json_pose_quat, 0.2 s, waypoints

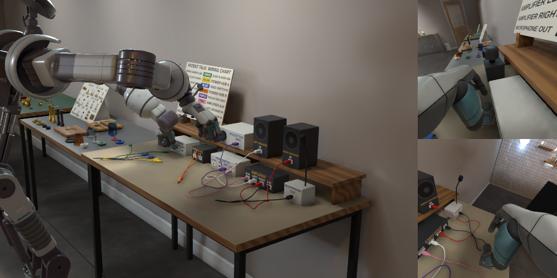R 579 -513 1037, 25 0 -97, -1 -100 0, 20, tips 24 30 133, 25 86 135, 9 54 93. L 795 148 822, 40 10 -91, 10 -99 -7, 12, tips 24 -35 133, 26 -79 136, 9 -55 85. Base. Camera -581 -2102 1571, 57 78 -26, 81 -59 0
{"right": {"position": [0.579, -0.513, 1.037], "rotation": [0.001, 0.992, -0.004, 0.128], "gripper": 0.020, "thumb": [0.024, 0.030, 0.133], "index": [0.025, 0.086, 0.135], "middle": [0.009, 0.054, 0.093]}, "left": {"position": [0.795, 0.148, 0.822], "rotation": [0.043, -0.977, -0.044, -0.205], "gripper": 0.012, "thumb": [0.024, -0.035, 0.133], "index": [0.026, -0.079, 0.136], "middle": [0.009, -0.055, 0.085]}, "base": [0.000, 0.000, 0.000]}

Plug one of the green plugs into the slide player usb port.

{"right": {"position": [0.578, -0.512, 1.037], "rotation": [0.002, 0.991, -0.008, 0.134], "middle": [0.009, 0.054, 0.092]}, "left": {"position": [0.792, 0.148, 0.822], "rotation": [0.042, -0.977, -0.043, -0.205], "gripper": 0.010, "thumb": [0.024, -0.037, 0.134], "index": [0.026, -0.080, 0.136], "middle": [0.009, -0.055, 0.092]}}
